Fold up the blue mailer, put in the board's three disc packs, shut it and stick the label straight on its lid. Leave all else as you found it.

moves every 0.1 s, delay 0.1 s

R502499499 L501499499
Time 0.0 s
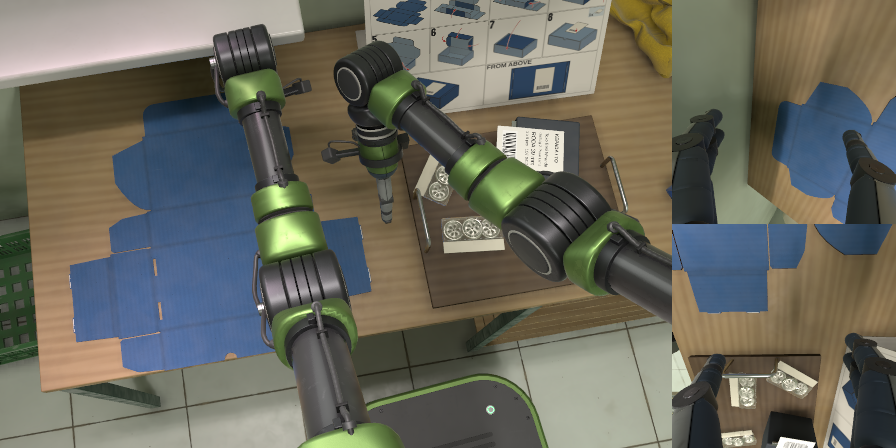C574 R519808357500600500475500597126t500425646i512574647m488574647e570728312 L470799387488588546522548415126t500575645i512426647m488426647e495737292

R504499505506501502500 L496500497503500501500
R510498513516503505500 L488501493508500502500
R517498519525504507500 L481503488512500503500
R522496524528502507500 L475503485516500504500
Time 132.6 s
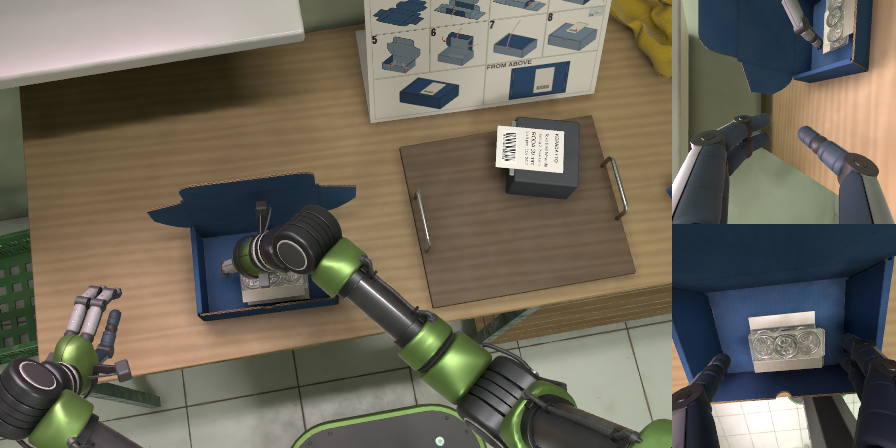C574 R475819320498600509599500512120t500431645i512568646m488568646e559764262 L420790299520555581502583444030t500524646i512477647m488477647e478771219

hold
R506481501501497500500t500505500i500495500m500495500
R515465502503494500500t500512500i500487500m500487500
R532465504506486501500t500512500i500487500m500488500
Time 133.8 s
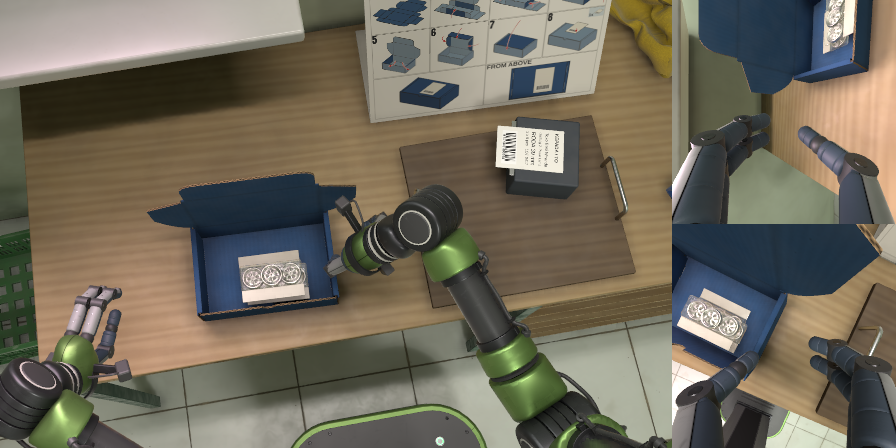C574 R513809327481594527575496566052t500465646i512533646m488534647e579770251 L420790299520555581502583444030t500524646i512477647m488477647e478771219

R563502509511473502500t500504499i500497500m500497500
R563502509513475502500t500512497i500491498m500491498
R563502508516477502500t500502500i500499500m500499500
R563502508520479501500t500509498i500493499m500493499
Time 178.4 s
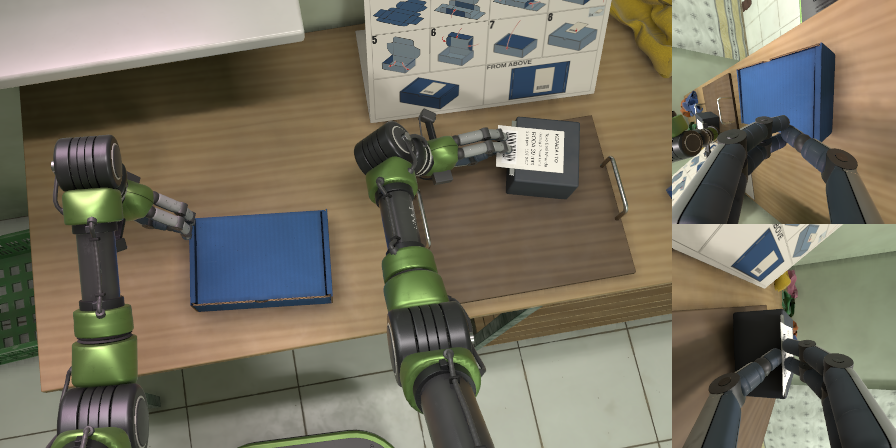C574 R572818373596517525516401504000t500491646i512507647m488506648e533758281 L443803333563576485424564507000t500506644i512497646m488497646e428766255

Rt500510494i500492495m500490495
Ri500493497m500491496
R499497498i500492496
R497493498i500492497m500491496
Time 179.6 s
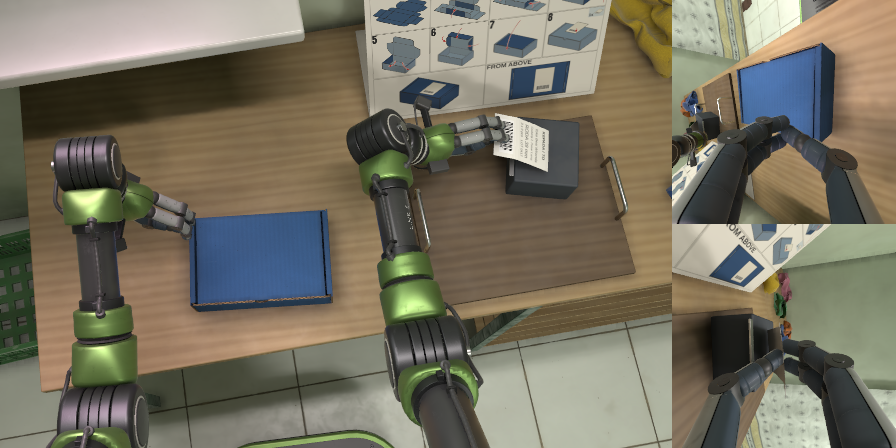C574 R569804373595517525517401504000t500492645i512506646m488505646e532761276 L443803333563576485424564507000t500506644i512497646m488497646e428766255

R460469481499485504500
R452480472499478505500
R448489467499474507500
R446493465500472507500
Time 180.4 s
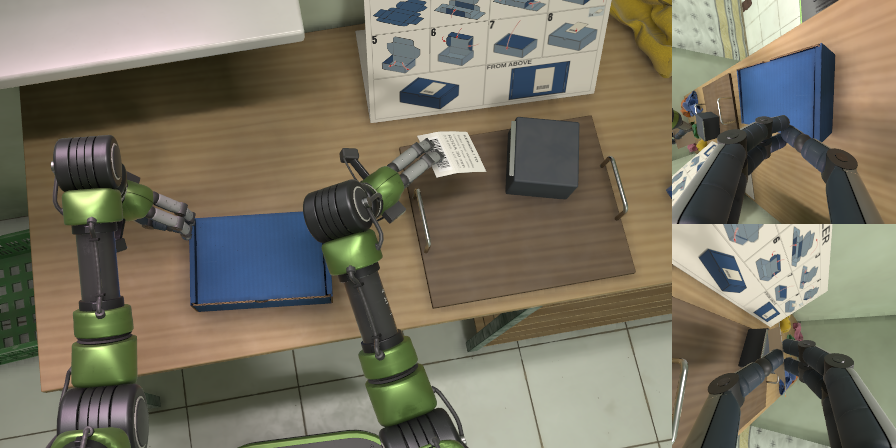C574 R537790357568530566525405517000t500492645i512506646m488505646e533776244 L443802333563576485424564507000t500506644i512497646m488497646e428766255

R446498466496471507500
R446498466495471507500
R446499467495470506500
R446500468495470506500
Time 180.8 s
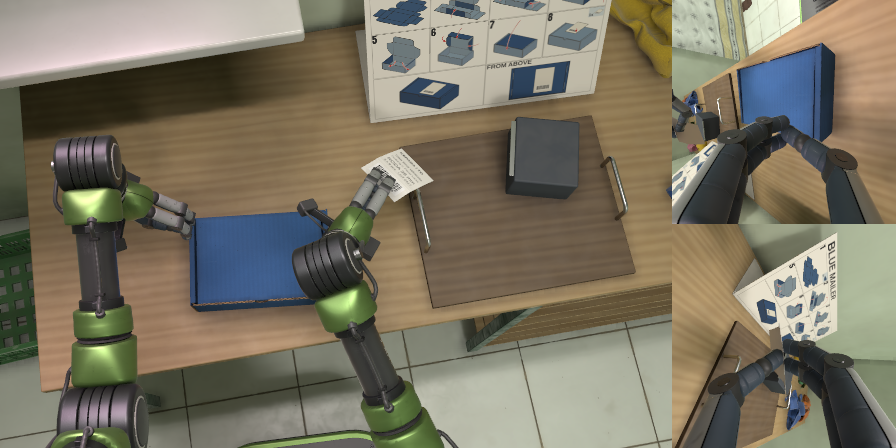C574 R517790345539539584525408531000t500492645i512506646m488505646e537779230 L443803333563576485424564507000t500506644i512497646m488497646e428766255

R447502468494470506500
R446505468493471506500
R447508468493471505500
R447512469493470504500
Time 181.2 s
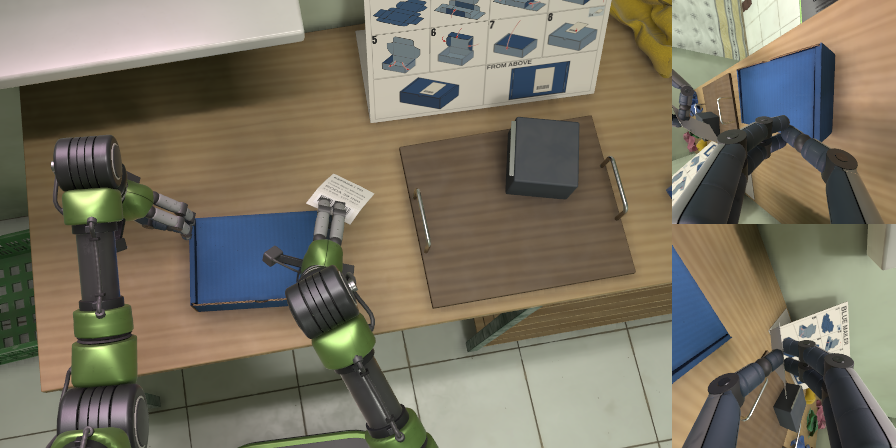C574 R498790334505546589518412545000t500492645i512506646m488505646e541779223 L443803333563576485424564507000t500506644i512497646m488497646e428766255

R447515469492470503500
R447517470492470503500
R457514475493476503500
R474509485496485502500
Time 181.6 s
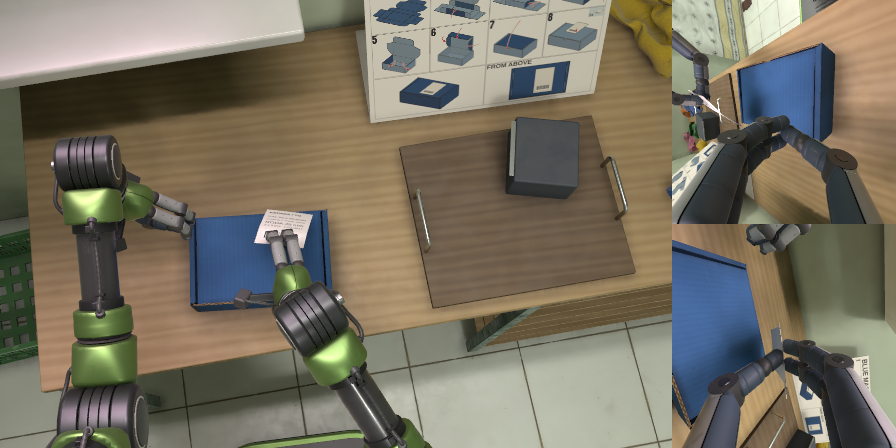C574 R479795323473553580503417556000t500492645i512506646m488505646e542779222 L443803333563576485424564507000t500506644i512497646m488497646e428766255

hold
hold
hold
hold
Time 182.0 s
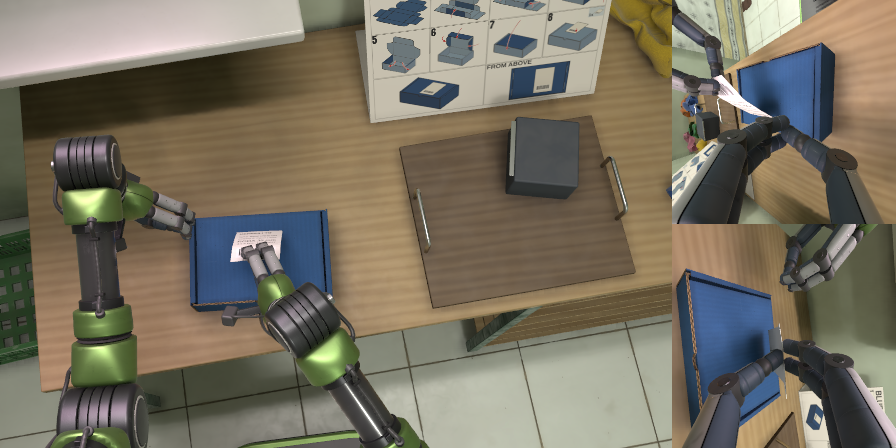C574 R472797319462556574497419559000t500492645i512506646m488505646e541779222 L443803333563576485424564507000t500506644i512497646m488497646e428766255

hold
hold
R501500500
hold
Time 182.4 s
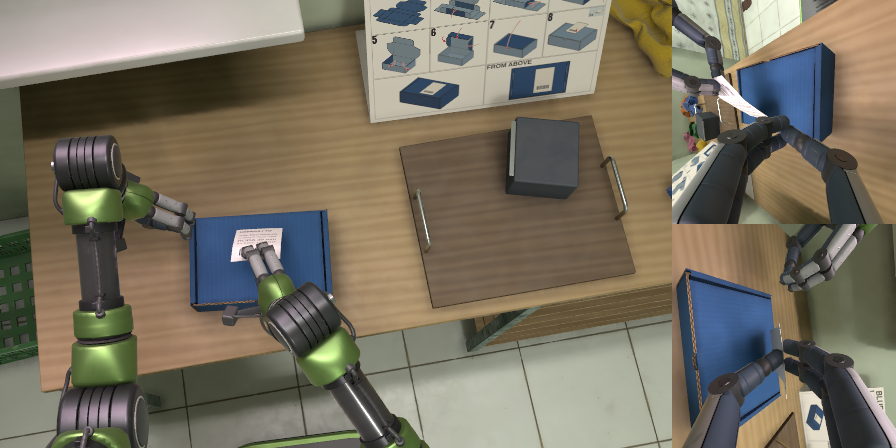C574 R472797319462556574497419559000t500492645i512506646m488505646e541779222 L443803333563576485424564507000t500506644i512497646m488497646e428766255

hold
hold
R500511499
R500521498t500508497i500491496
R500528496
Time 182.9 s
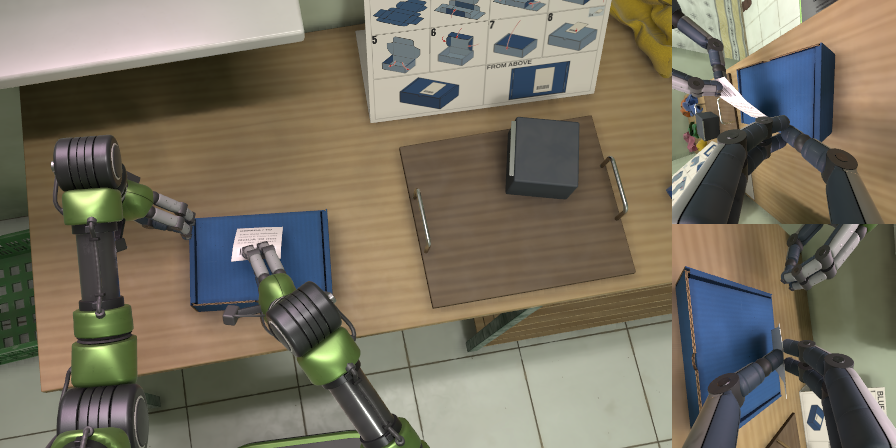C574 R472799319462556574497419559000t500492645i512506646m488505646e541779222 L443803333563576485424564507000t500506644i512497646m488497646e428766255

R500525495 L503499499500501501500
R500522495 L515501502499506502500
R501519494 L529503505498512503500
R501516494 L539504508497516503500
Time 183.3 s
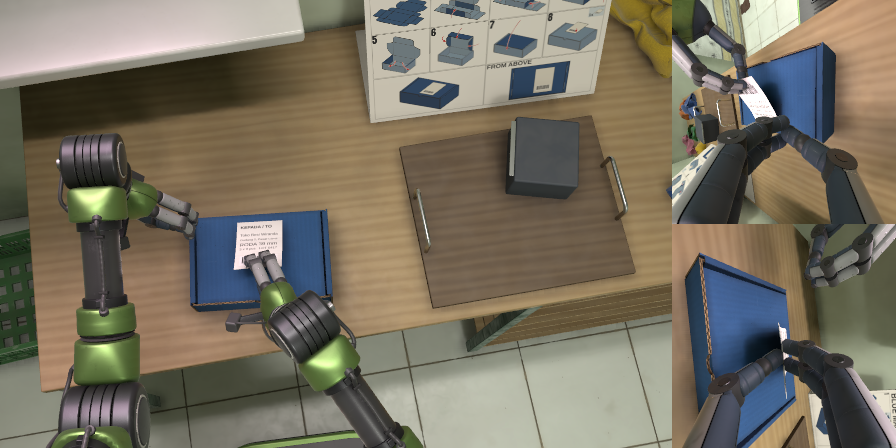C574 R472808318462556574497419559000t500492645i512505646m488505646e543779219 L445803333561577483423563509000t500506644i512497646m488497646e429766256

R501514493 L543505509497518504500
R501513493 L543505509497518504500
R501511493 L543505508498518504500
R500508494 L542504508498518504500
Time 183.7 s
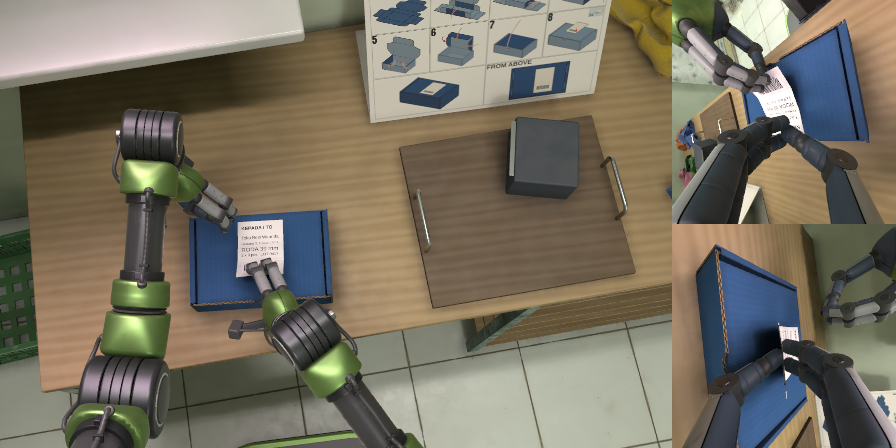C574 R472814316462556574497419559000t500492645i512505646m488505646e545779217 L459805337552578467424561523000t500506644i512497646m488497646e436760264

L540504507498517503500
L528502505498512502500
R500499499 L514501502
L504500499
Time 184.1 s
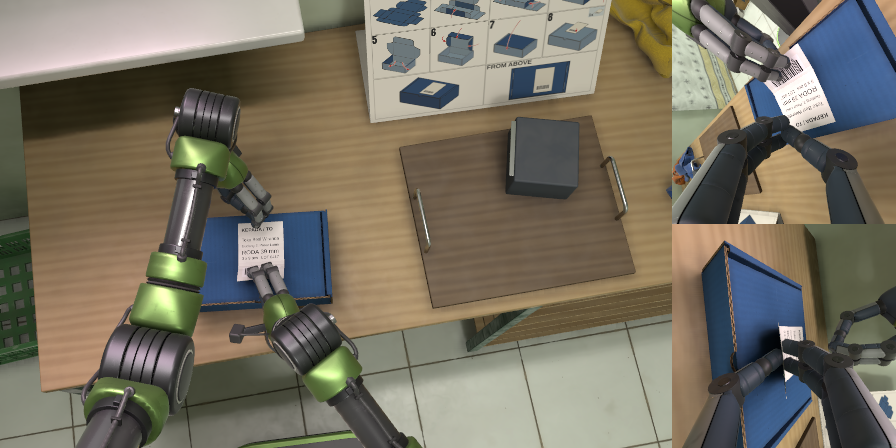C574 R472815315462556574497419559000t500492645i512505646m488505646e546779216 L472806339542579456427559535000t500506644i512497646m488497646e444753272

hold
hold
hold
hold
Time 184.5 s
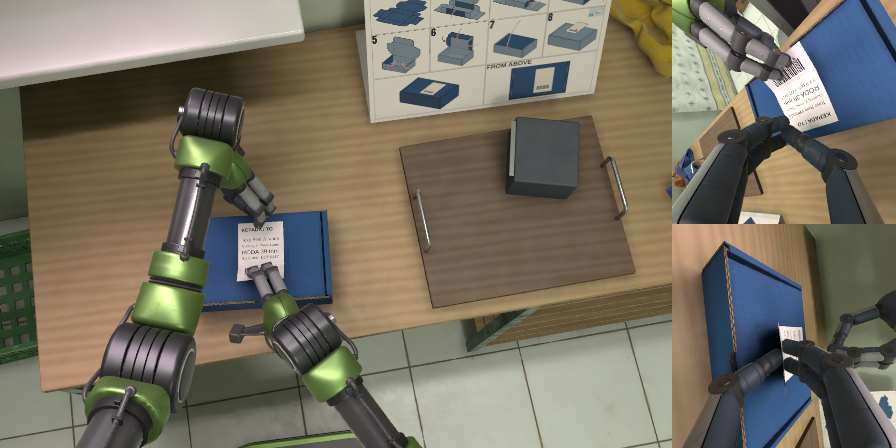C574 R472815315462556574497419559000t500492645i512505646m488505646e546779216 L472807339542579455428559536000t500506644i512497646m488497646e445752272

L500508495
L500517491
L500524487
L500525487
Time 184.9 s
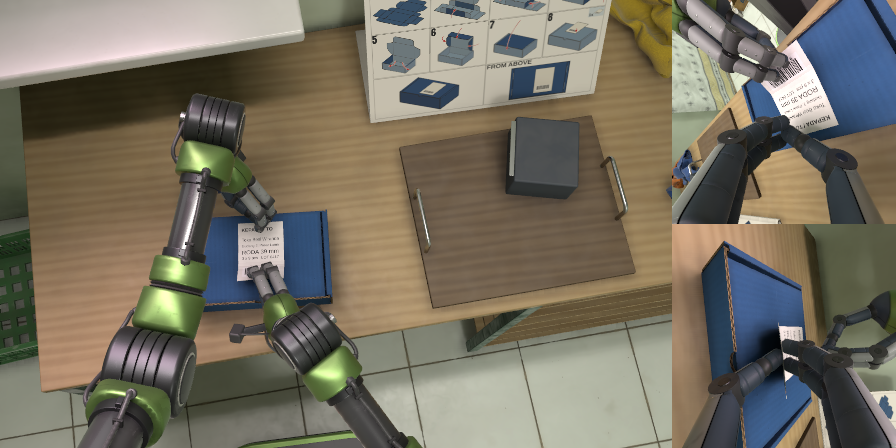C574 R472815315462556574497419559000t500492645i512505646m488505646e546779216 L472810337542579456428559536000t500506644i512497646m488497646e445753271

L500521491
L500517494
L500514497
L500512498
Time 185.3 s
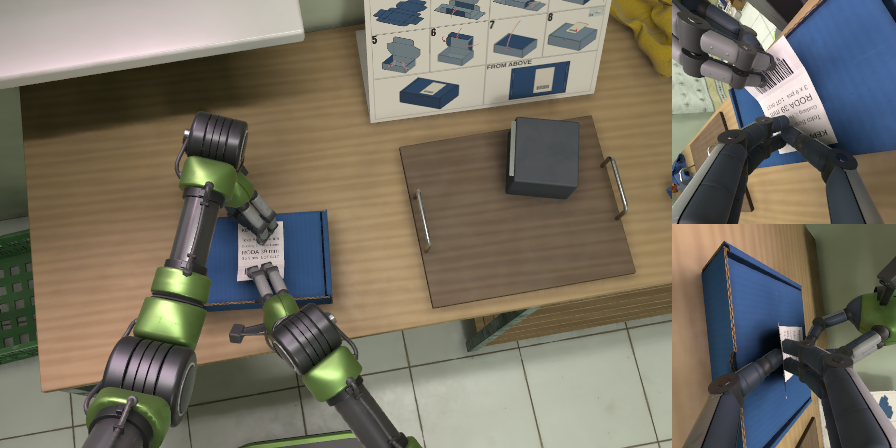C574 R472815315462556574497419559000t500492645i512505646m488505646e546779216 L472818335542579455428559536000t500506644i512497646m488497646e444756269

L500511499
L500513499t500495498i500507497m500509497
Lt500499500i500504498m500507498
L501512498m500507498
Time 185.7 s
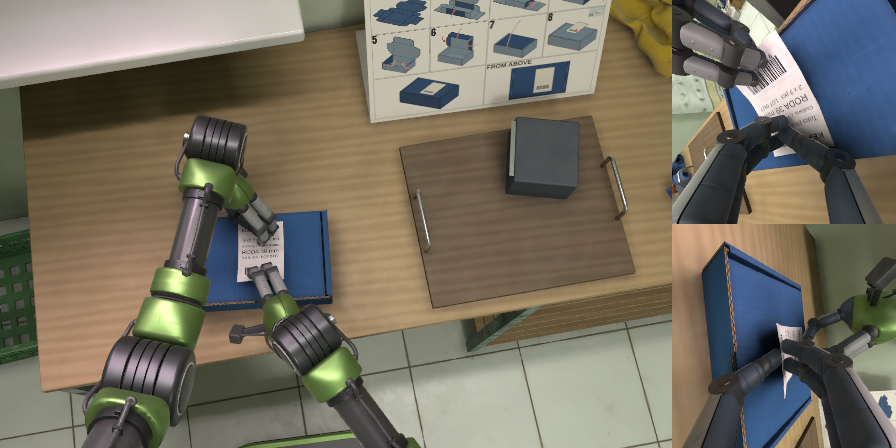C574 R472815315462555574497419559000t500492645i512505646m488505646e545779217 L472819335543579456428559536000t500502643i512496646m488495646e444755269

R500500500499500500500
hold
hold
R500499499t500507497i500494497m500494497
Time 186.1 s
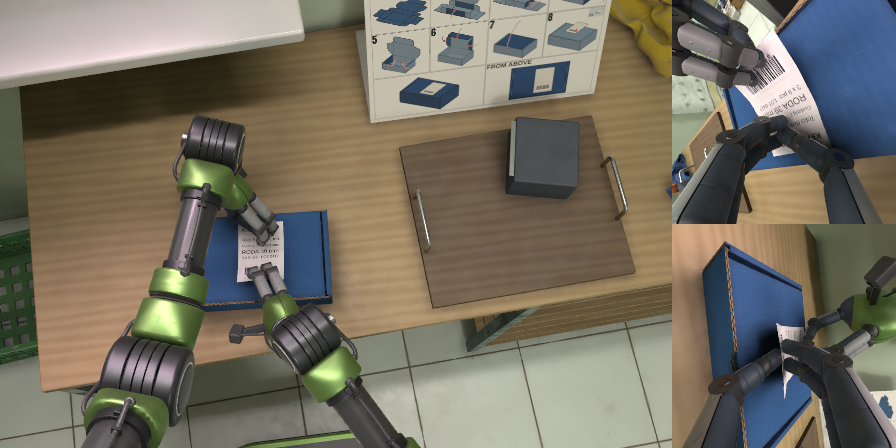C574 R472815315462556574497420559000t500492645i512505646m488505646e545779217 L472820335543579456429560536000t500501642i512495646m488493646e444755269

Rt500502499i500498499m500498499
R500499498t500499500i500501500m500501500
Rt500498500i500502500m500502500
R500500498t500497500i500504500m500503500
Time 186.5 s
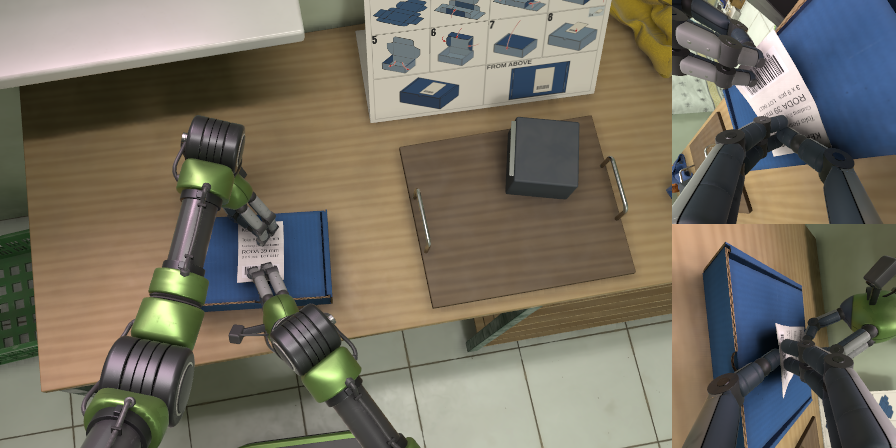C574 R472815315462556574497420559000t500490645i512505646m488506647e545779217 L472820335543579456429560536000t500501642i512495646m488493646e444755269

Rt500496500i500505500m500504500
R500499497t500491500i500509501m500509500
R500499497t500491500
Rt500493499i500506500
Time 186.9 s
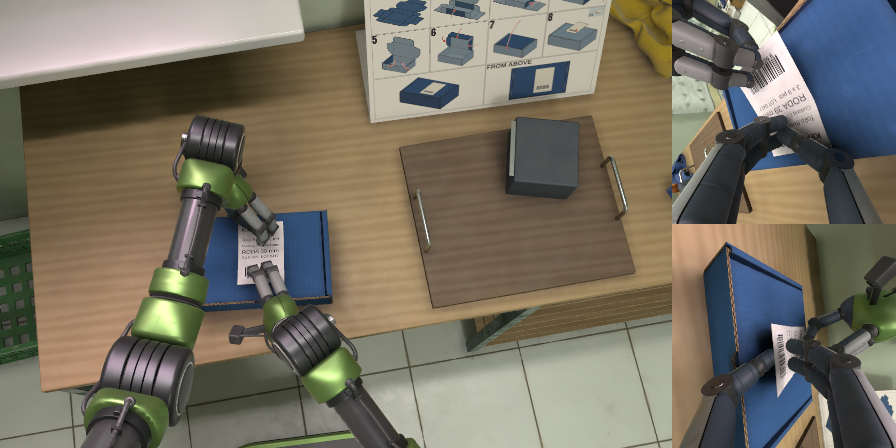C574 R472815315462556574497420559012t500483646i512512646m488512647e545779217 L472820335543579456429560536000t500501642i512495646m488493646e444755269

R500499496t500495499i500503500
Rt500497499
R500499495
Rt500500499
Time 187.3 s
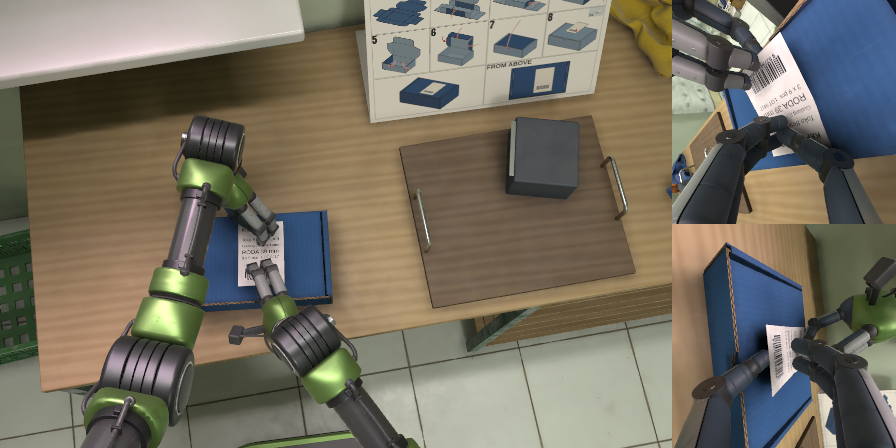C574 R472815315462556574497419559021t500478645i512516647m488516647e546779216 L472820335543579456429560536000t500501642i512495646m488493646e444755269

hold
R501500496t500501500
R501500496t500501500
Rt500501500
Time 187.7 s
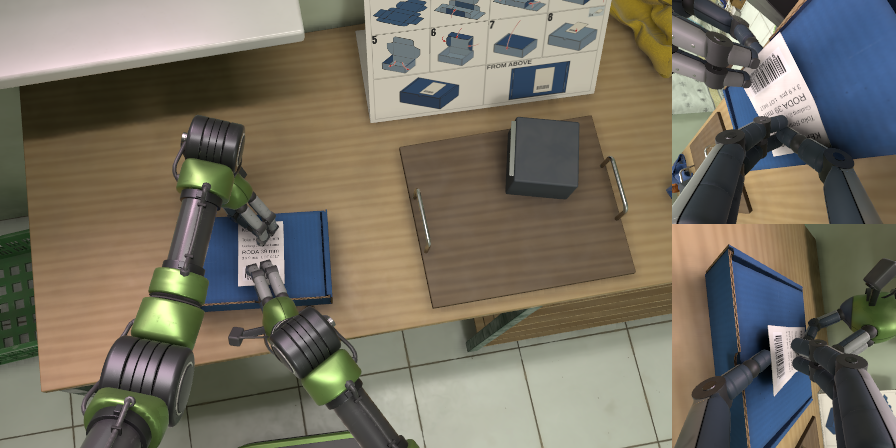C574 R472815314462556574497419559020t500479645i512516647m488516647e546779216 L472820335543579456429560536000t500501642i512495646m488493646e444755269

R501499497t500501500
Rt500501500
Rt500501500
hold
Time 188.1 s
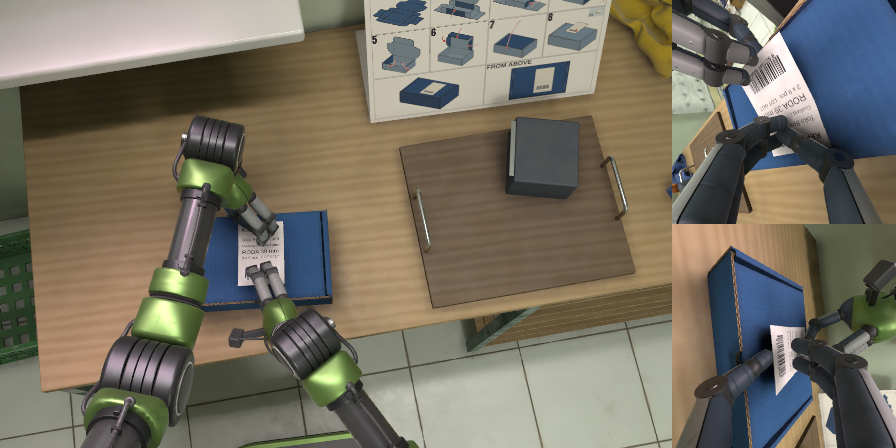C574 R472815313462556574497419559019t500480646i512516647m488516647e546779216 L472820335543579456429560536000t500501642i512495646m488493646e444755269

hold
Rt500501500
hold
Rt500502500
Rt500501500
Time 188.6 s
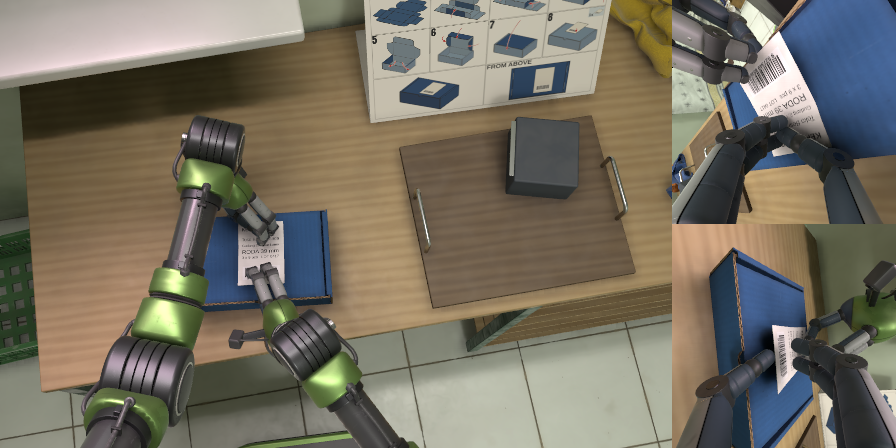C574 R472815313462556574496420559018t500481646i512516647m488516647e546779216 L472820335543579456429560536000t500501642i512495646m488493646e444755269

R500501500
hold
hold
R501500500
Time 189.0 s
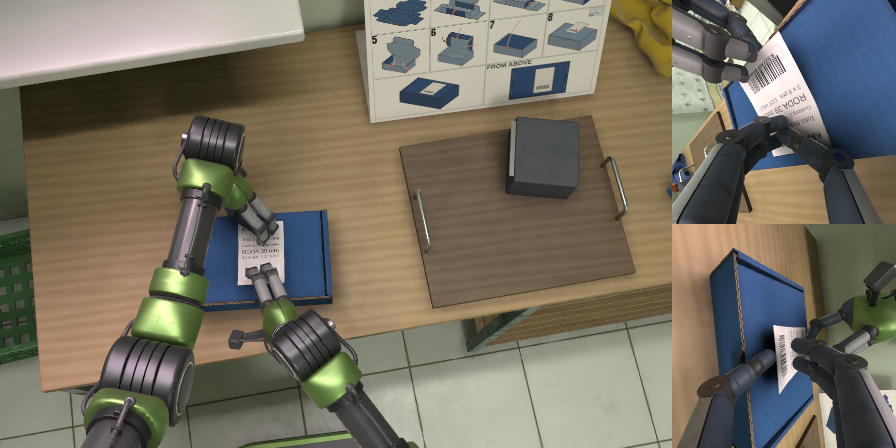C574 R472815313462556574497420559017t500482646i512516647m488516647e546779216 L472820335543579456428560536000t500501642i512495646m488493646e444755269

hold
R501500499
hold
hold
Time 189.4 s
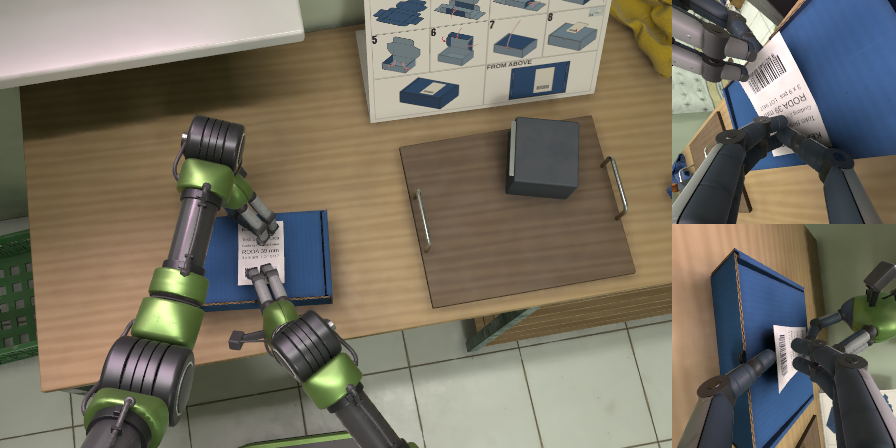C574 R472815312462556574497420559017t500482646i512516647m488516647e546779215 L472820335543579456428560536000t500501642i512495646m488493646e444755269

hold
hold
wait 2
R501501502
hold
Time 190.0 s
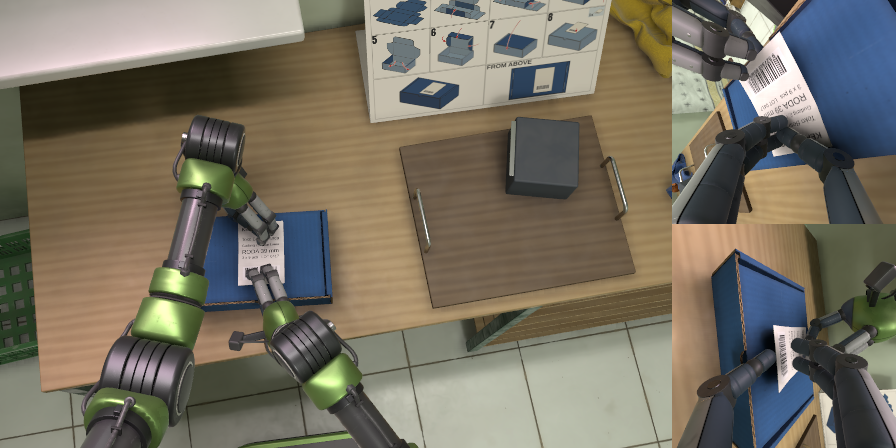C574 R472815312462556574497420559017t500482646i512516647m488516647e547779215 L472820335543579456428560536000t500501642i512495646m488493646e444755269

hold
R500500501
hold
hold
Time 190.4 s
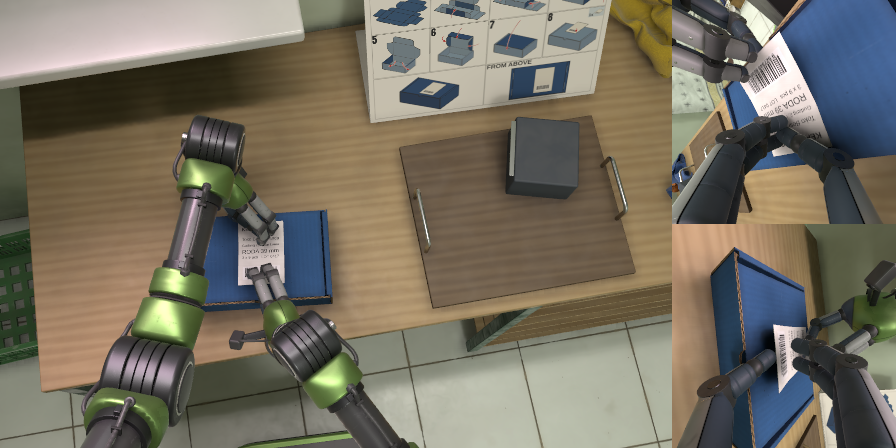C574 R472815313462556574497420559017t500482646i512516647m488516647e546779215 L472820335543579456428560536000t500501642i512495646m488493646e444755269

R501500492 L502510496
R504499484 L502509495
R515498482502495496500
R528496487504488493500 L502508494
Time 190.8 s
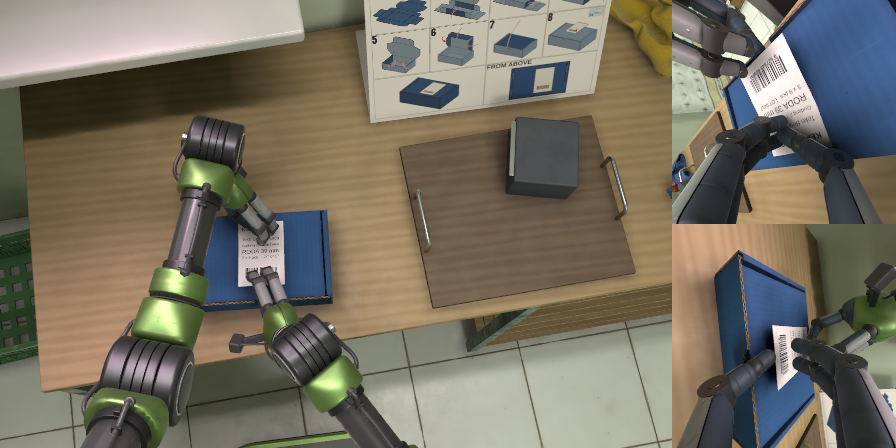C574 R473815311462556574497420560017t500482646i512516647m488516647e548779214 L472820335543579456428560536000t500501642i512495646m488494646e444755269

R540495494506483489500 L502508493
R548493500506480488500 L502507493
R552491505505481488500 L502507491
R554489509502483491500 L502507488
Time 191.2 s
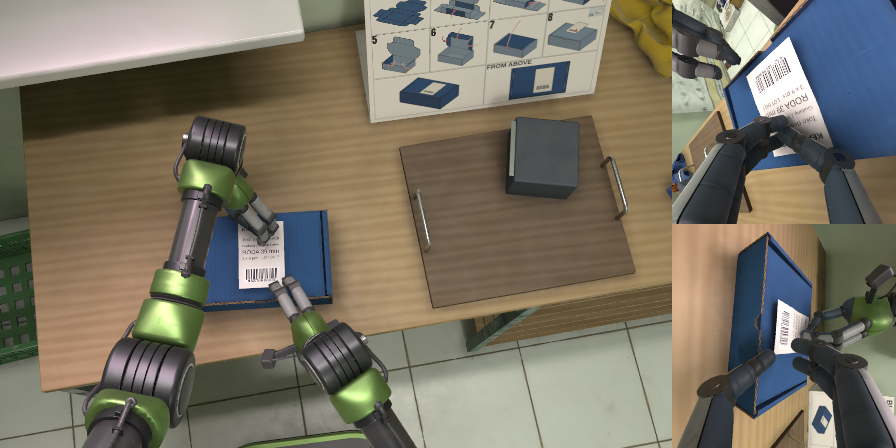C574 R485813308455556570478418552017t500482646i512516647m488516647e552777206 L472820335543579457428559536000t500502643i512496646m488495646e444756268

R554486513500486493500 L501506484
R555484515498489495500 L501506480
R555483517497490495500 L501506478
R553484517496491496500 L501506478
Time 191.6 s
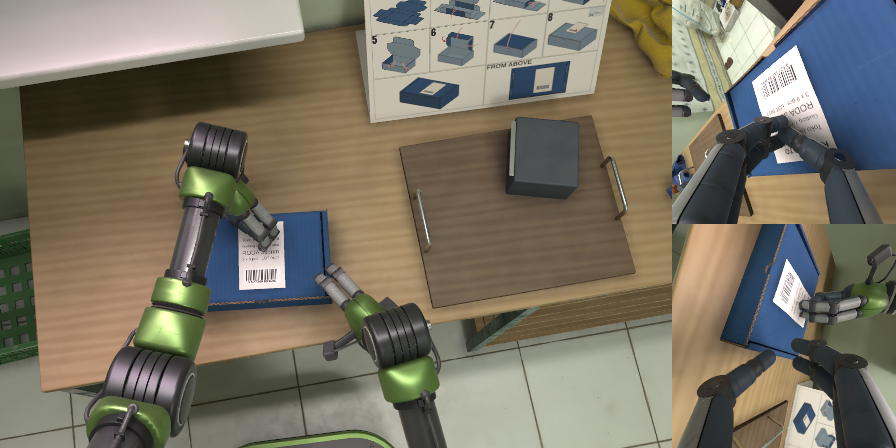C574 R503809312448560561461420546017t500482646i512516647m488516647e546777204 L472819332543579457428559536000t500502643i512496646m488496646e444759265

R537489513497493497500 L501506478i500504499
L501506478
R505498502 L501506477
L500506477
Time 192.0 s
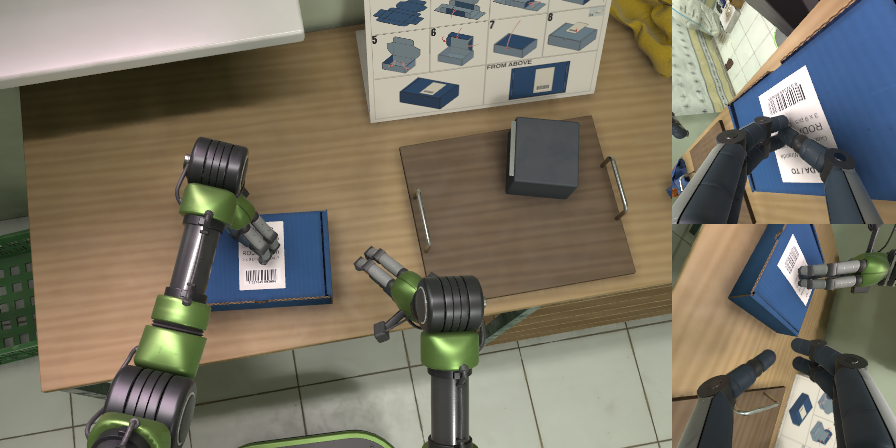C574 R517805317444564553454423544017t500482646i512516647m488516647e542779211 L473820326543579457428559536000t500503643i512496646m488496646e443763259

L500506478
L500506478
L501506479
L501506479
